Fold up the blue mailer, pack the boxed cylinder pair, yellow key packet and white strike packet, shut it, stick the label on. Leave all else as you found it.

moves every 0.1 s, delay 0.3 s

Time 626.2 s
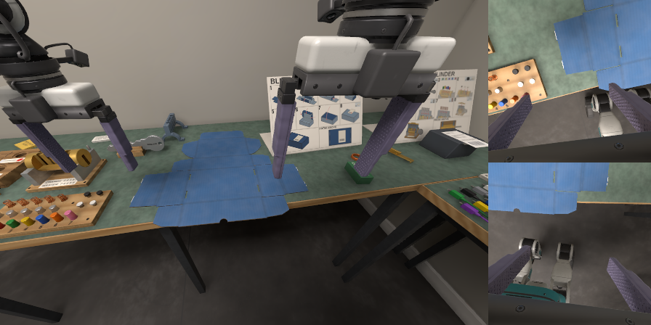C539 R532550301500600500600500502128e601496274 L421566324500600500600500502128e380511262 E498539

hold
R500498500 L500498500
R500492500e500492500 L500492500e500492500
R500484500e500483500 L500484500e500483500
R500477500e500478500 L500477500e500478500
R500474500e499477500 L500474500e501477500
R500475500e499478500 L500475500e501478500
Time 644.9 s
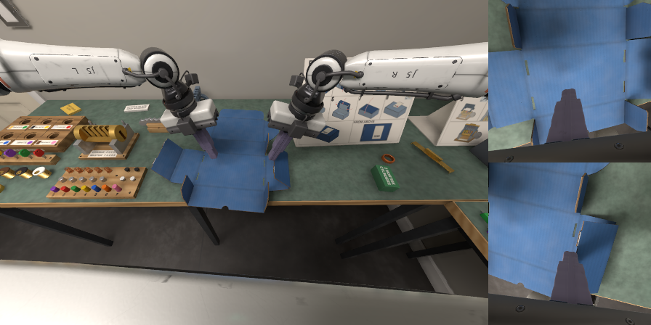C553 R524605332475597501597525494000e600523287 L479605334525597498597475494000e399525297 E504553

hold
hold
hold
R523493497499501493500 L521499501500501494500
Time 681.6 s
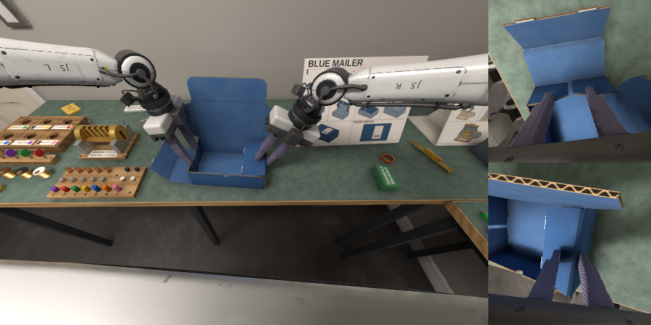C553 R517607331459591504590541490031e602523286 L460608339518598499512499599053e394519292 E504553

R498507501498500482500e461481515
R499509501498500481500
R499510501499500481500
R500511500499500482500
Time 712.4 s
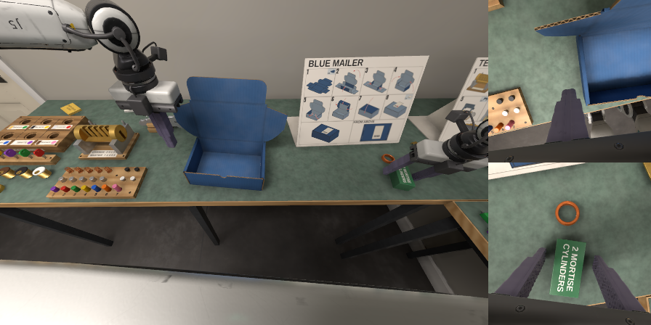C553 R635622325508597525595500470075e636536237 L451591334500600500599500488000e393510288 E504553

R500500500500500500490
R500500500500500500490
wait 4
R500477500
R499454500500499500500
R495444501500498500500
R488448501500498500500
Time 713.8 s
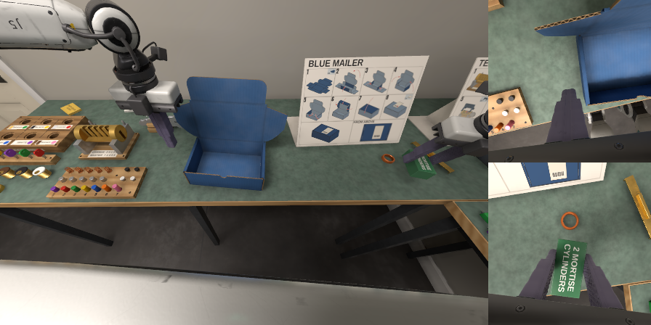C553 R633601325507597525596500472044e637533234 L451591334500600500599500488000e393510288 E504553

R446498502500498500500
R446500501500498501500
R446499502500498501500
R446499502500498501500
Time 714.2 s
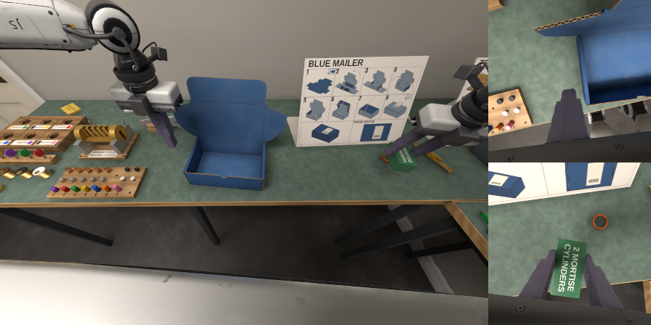C553 R612596327507596525597499475044e635529240 L451591334500600500599500488000e393510288 E504553

R446499502500498501500e482486532
R446499502500498501500
R447499502500498500500 L500500500
R447499501500498500500
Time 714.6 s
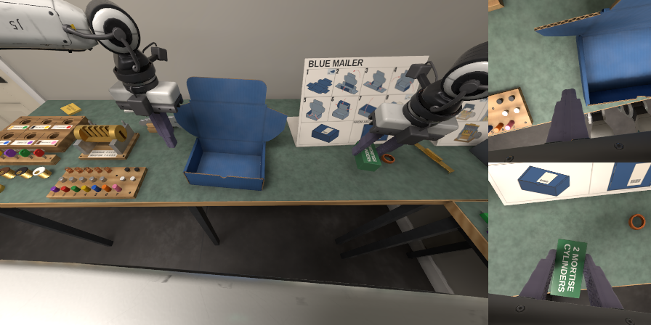C553 R588596328506597525597499477044e630525252 L451591334500600500599500488000e393510288 E504553

R446499502500497501500
R446499502e465490533
R446499502500498501500e462489531
R447499502500498500500
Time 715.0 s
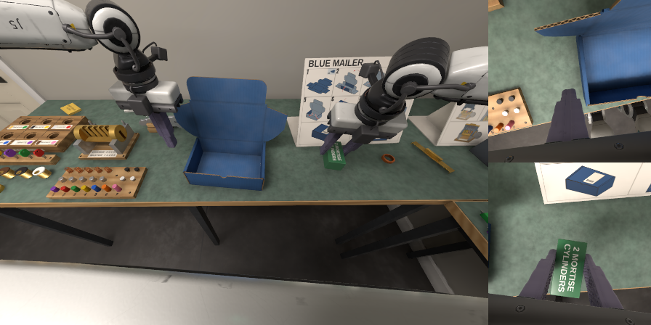C553 R564596329506597525598499480044e620520268 L451591334500600500599500488000e393510288 E504553

R447499503500498500500
R447499504501498501500
R447499506501498501500
R447500508500498501500
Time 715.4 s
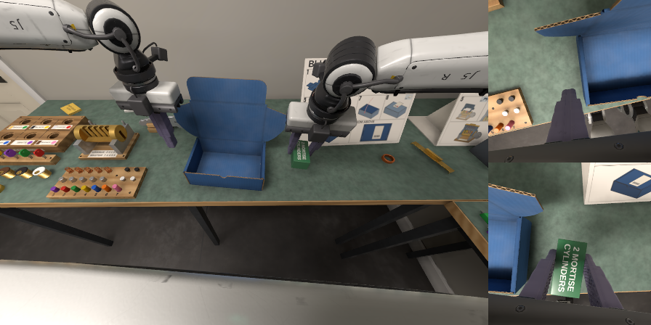C553 R540596331505597525599499483044e604516282 L451591334500600500599500488000e393510288 E504553

R451505508500498501500e455503515
R457509508501498501500
R475506505501498500500
R492501502
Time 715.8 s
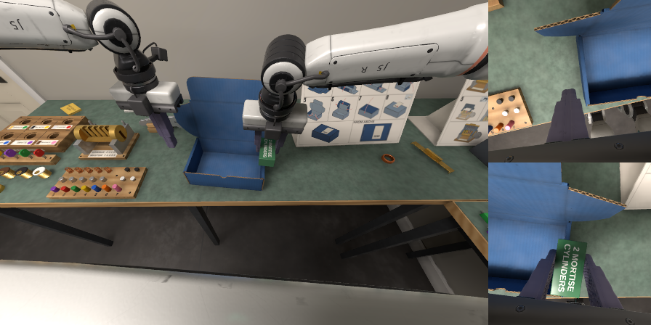C553 R517597334504597525599499485044e584516293 L451591334500600500599500488000e393510288 E504553

hold
hold
R501499500
hold
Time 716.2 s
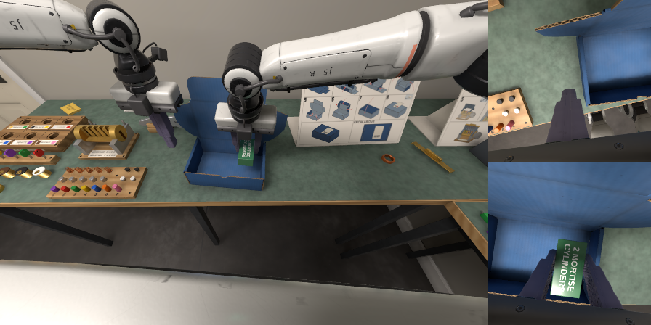C553 R505599336504597526599499488044e572518296 L451591334500600500599500488000e393510288 E504553

hold
R501499500
hold
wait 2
R500504499
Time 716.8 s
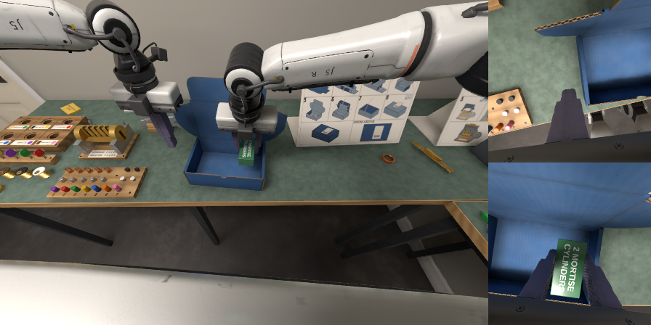C553 R505599336503597526599500488044e573518296 L451591334500600500599500488000e393510288 E504553

R500511498500500501500
R500523498
R500532499
R500536500
R500535500
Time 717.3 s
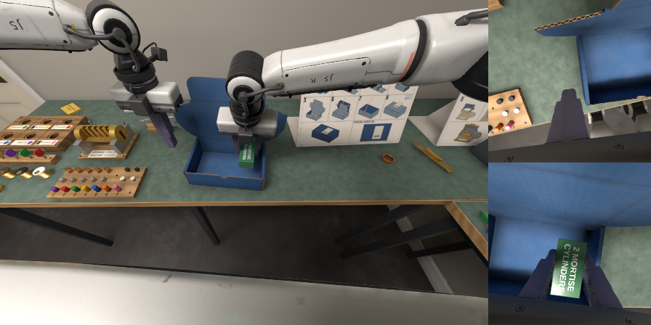C553 R505603336503597526599501488044e573519296 L451591334500600500599500488000e393510288 E504553

R499525499
R500515499500500500510
R500507500500500500507
hold
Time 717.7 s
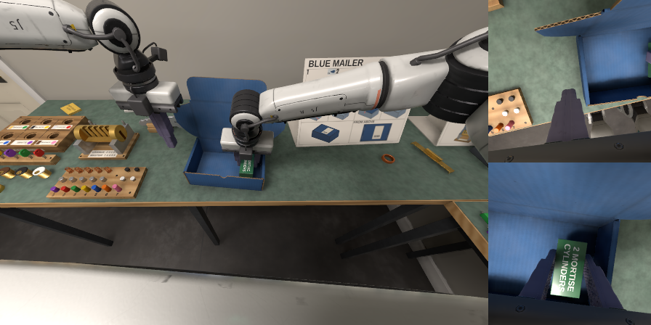C553 R505619335503597526599500488044e572527298 L451591334500600500599500488000e393510288 E504553

hold
hold
hold
hold
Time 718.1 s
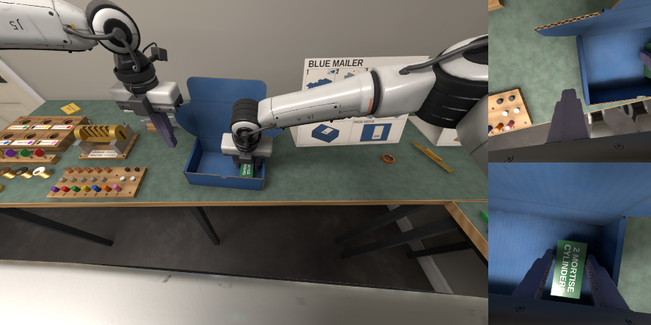C553 R505621336503597526599500488054e571530299 L451591334500600500599500488000e393510288 E504553

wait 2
R500480500
R500461500
R500454500
R502458499499500499460
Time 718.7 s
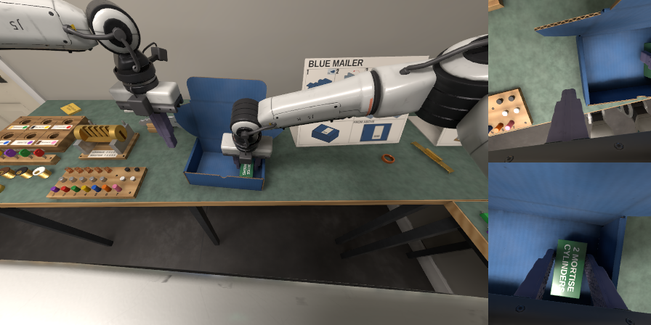C553 R505621335503597525599500488051e571530299 L451591334500600500599500488000e393510288 E504553

R509472495494501496460
R516488490490501493460
R519497489488501492500
R522501490487501492500
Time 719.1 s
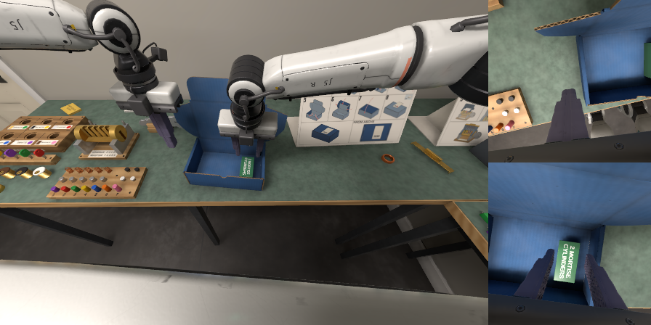C553 R506602335504597525599499488051e573520297 L451591334500600500599500488000e393510288 E504553

R523505493487501492470
R521506495489501493500e494504502
R512504497493501495500
R504501499
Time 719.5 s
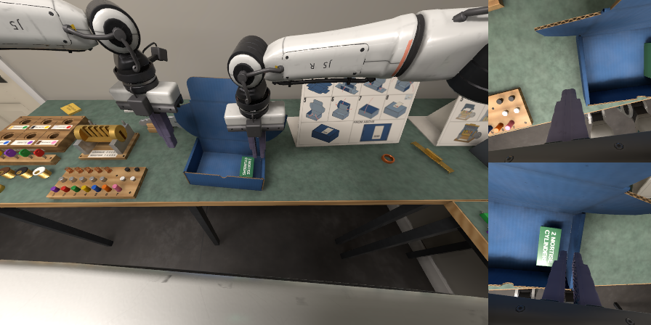C553 R515600331515599506598486488011e573520297 L451591334500600500599500488000e393510288 E504553

hold
hold
hold
hold
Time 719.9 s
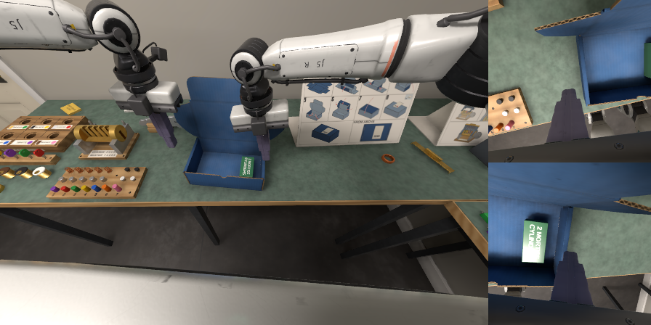C553 R519602329521598497597479488000e571521297 L451591334500600500599500488000e393510288 E504553

hold
R499506501
R499512501
R499513500
R499510500
R500511500
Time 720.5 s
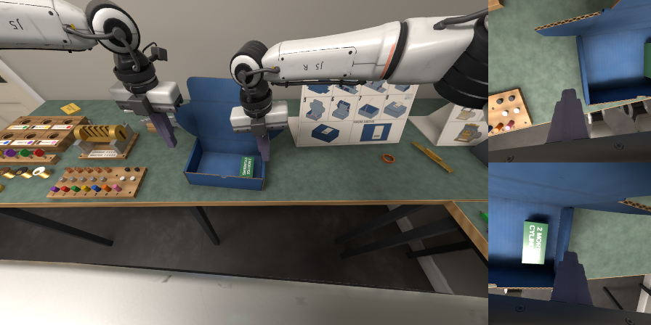C553 R519604330521598497597479488000e571521297 L451591334500600500599500488000e393510288 E504553

R500514500500500500500
hold
hold
hold
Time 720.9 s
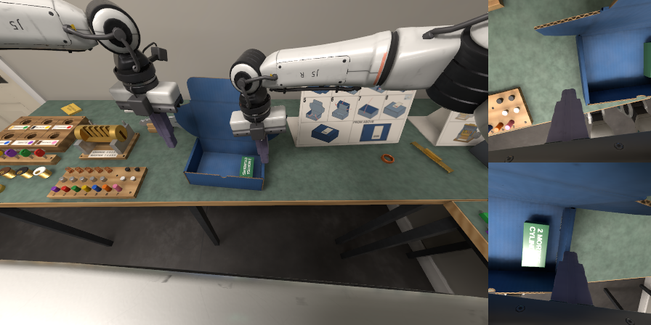C553 R519606330521598498597479488000e570523298 L451591335500600500599500488000e393510288 E504553

hold
R500513500
hold
hold
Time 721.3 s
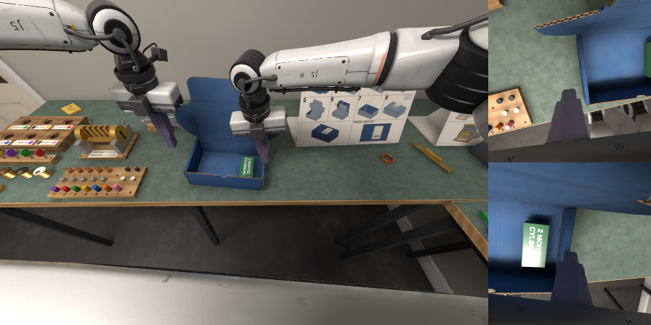C553 R519606330521598498597479488000e570524298 L451591335500600500599500488000e393510288 E504553

R500500500
R500489500
R500488500
R500493499
hold
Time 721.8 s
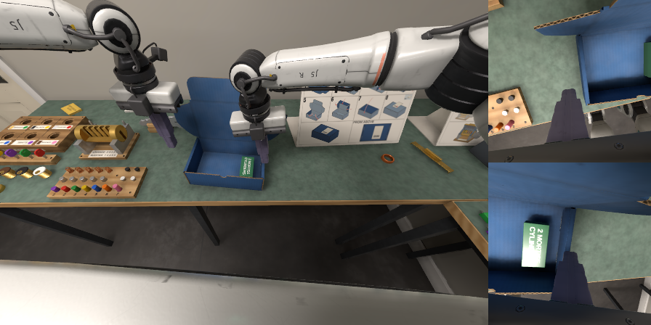C553 R519606330521598497597479488000e570523298 L451591335500600500599500488000e393510288 E504553

hold
E502499
E517494
E544485
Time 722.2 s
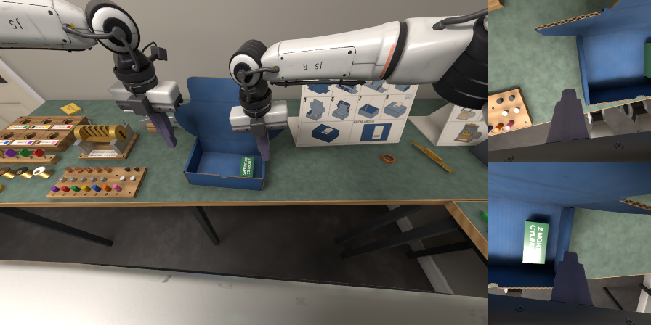C553 R519602330521598498597479488000e571522297 L451591334500600500599500488000e393510288 E504553

E578474
E608463
E629456
E636454
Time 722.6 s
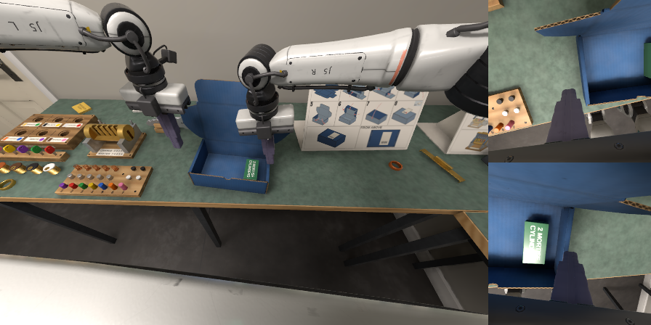C552 R526603328520598496596479482000e575522292 L458592337500600500598500481000e397510295 E508551

E630456
E610463
E578473
hold
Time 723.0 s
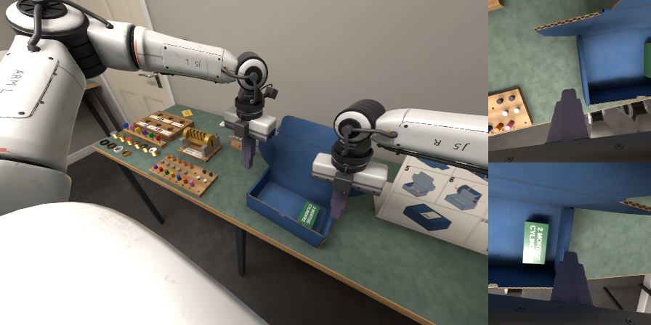C542 R569606302516598487575479437000e595525247 L514595344500600500576500436000e441514336 E537541

hold
hold
hold
hold
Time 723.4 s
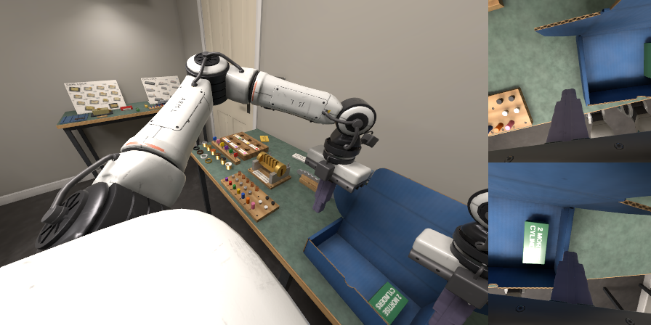C534 R591609270510598482545479413000e594528209 L556597329500600500546500411000e486516350 E560534

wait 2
E497501
E480504
E452508
E419512
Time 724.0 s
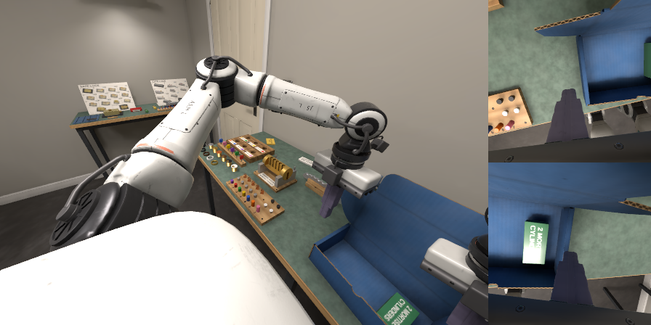C533 R592609268509598481543479412000e593528207 L558598328500600500544500410000e488516351 E561533

E389517
E366520
E352523
E349523
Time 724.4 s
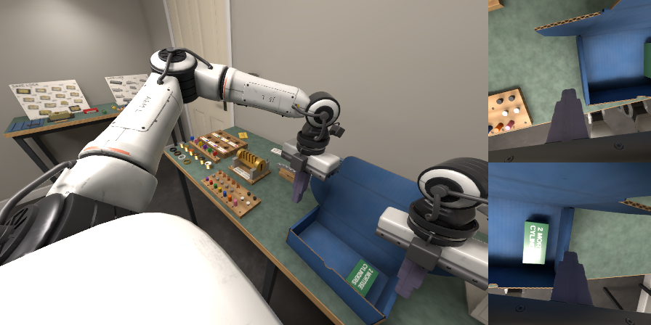C535 R581608288513598484562479424000e596527229 L535597339500600500563500423000e461516345 E548535

E356522
E373520
E398516
E430511
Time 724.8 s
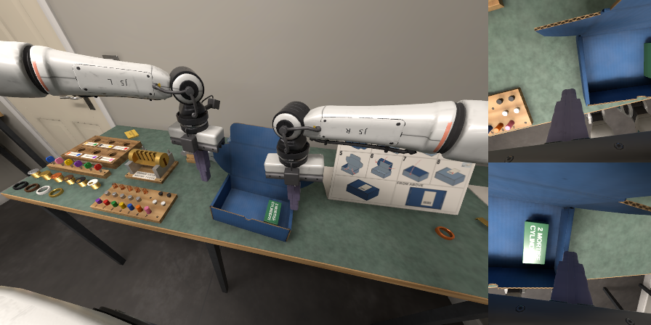C541 R531606325520598495595479476000e578525286 L464595338500600500597500475000e401514300 E512541

hold
hold
hold
hold
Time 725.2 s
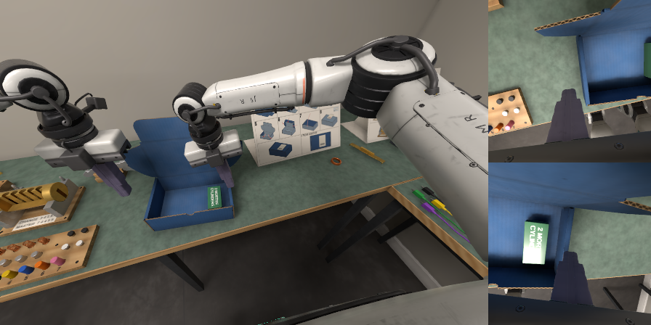C545 R490605330520598504596479517000e548524314 L423594314500600500598500518000e382513252 E487545

hold
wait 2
R508482503506503503540 L510500483
R518466506512505505540 L521500466
R533472510514506505540 L525498460e495494484
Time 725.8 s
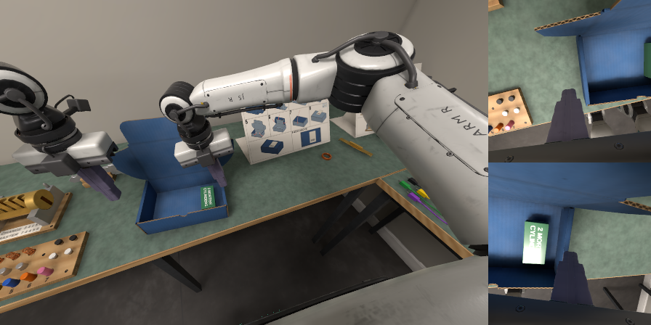C545 R486605329520598504596479520000e546524316 L420594311500600500598500521000e381512249 E485545

R545489514514506504540 L525499460e497493486
R551498517514506505540e554488494 L524501461e497495488
R551499517514506505540e555492490 L522500464e498496491
R551499516513506505530e553498488 L514500477e500498496
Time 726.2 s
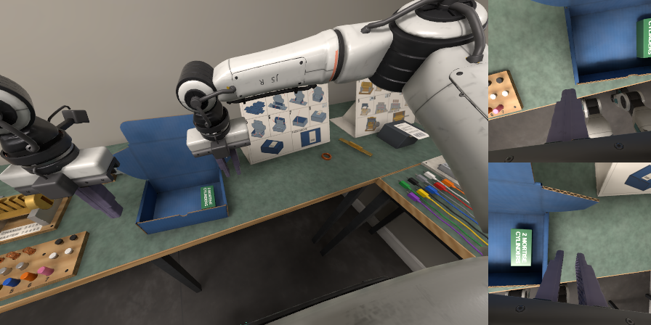C545 R497595333515597520598483510031e558516315 L428593298500600501598500521000e379511244 E485545

R551499517513507504500 L505500492e500499499
R550499517514507504500
R550500516514506504500
R551499516514506504500
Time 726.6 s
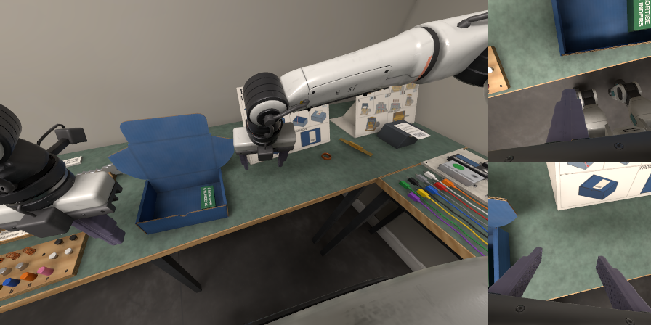C545 R520594340510591540599490498090e582513310 L436594285499600501598500521000e378509240 E485545

R547499515513506504500
R528499509508504502500
R509500503
hold
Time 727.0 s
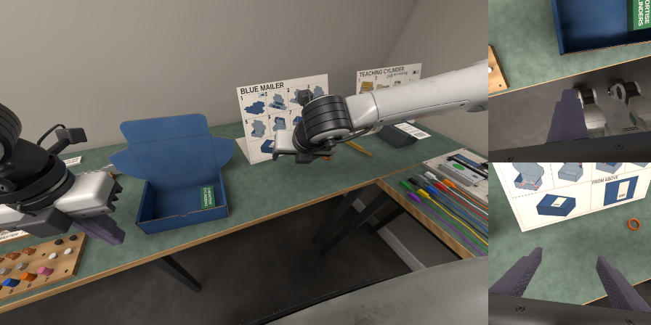C545 R542594347509581557599499487090e606518300 L436593285500600500598500521000e378509240 E485545

hold
R500500500500500500500
B498500505
B496500515
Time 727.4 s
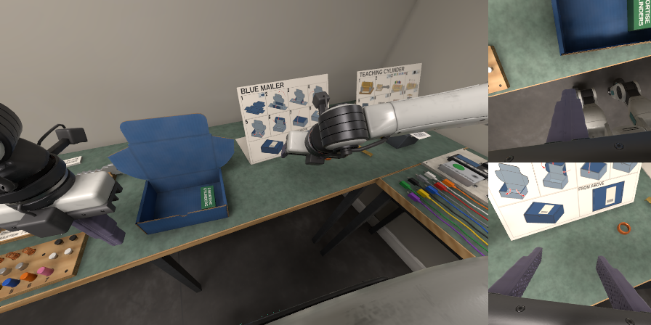C545 R547594348509579561599500485090e613522295 L436594285500600500598500521000e378509240 E485545

B494500526
L499500499 B491500536
R499500500 B489499546
B487499554
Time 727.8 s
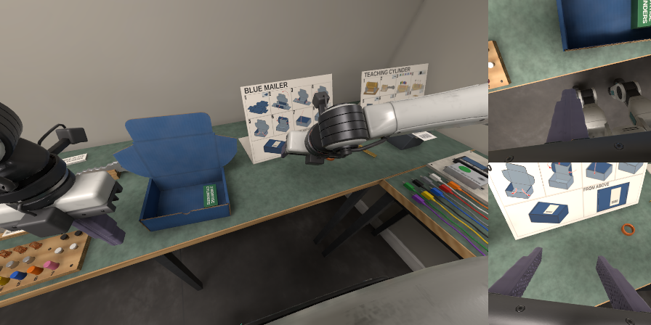C545 R547594348509579561599500485090e613522294 L436594285500600500598500521000e378509241 E485545

B485499561
R499500500 B483499567
L499500499 B482499572
B482499576
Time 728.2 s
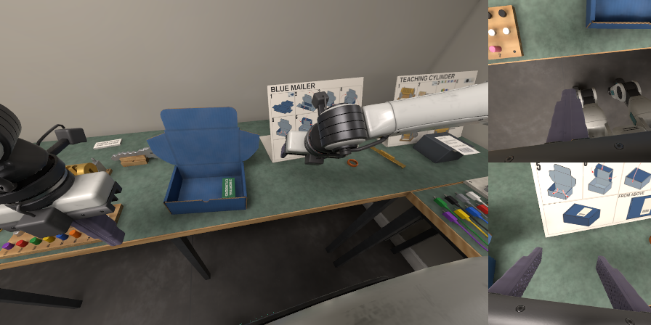C545 R546594348509579561599500485090e614521294 L436594285500600500598500521000e378509243 E485545

B482499578
B481499578
B481499577
B482498574
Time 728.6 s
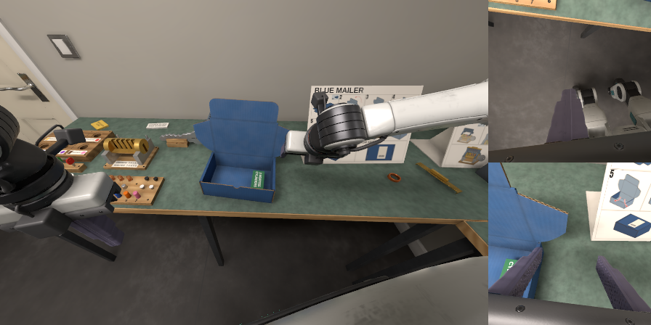C545 R546594348509579561599500485090e614521294 L435594285500600500598500521000e378509244 E485545

B483498570
B484499565
B486500559
L500500500 B488500551
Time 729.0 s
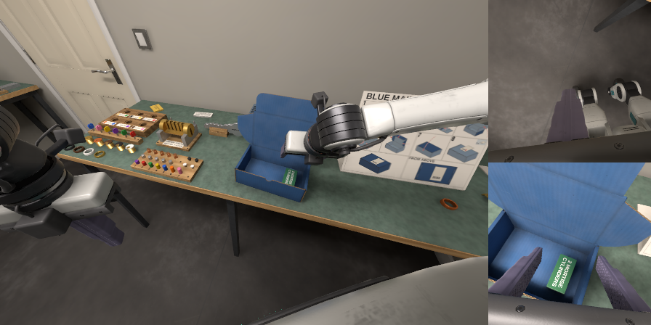C545 R546594348509579561599500485090e614521294 L435594285500600500598500521000e378509244 E485545

B490499542
R501500500 B492499533
R502500500 L501500501 B494500523
B497500512
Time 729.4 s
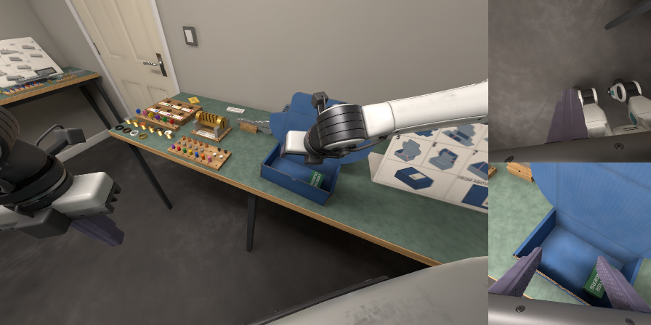C545 R546594348509579561599500485090e613521295 L435594285500600500598500521000e378509242 E485545

L501500501 B502500504
B508500505
R501501501 B516500511
B525501519
